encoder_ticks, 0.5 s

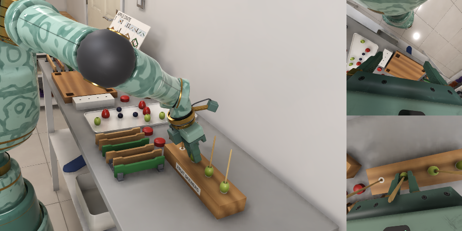R joints 80 99 -104 117 72 -55 -114, 355 -522 61, 36 -14 -92, -33 -94 1, 20. L joints 124 41 -92 143 146 -100 131, 255 138 282, 0 0 -100, 0 100 0, 110. Torso joints 365. Base. Camera -281 -969 548, 69 58 -43, 67 -74 8
2958,3174,860,3375,2867,1427,752,20,3454,2518,999,3681,3715,910,3540,110,365,0,0,2048

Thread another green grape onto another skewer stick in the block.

2958,3173,861,3376,2868,1424,754,33,3454,2517,999,3680,3715,910,3540,110,365,0,0,2048
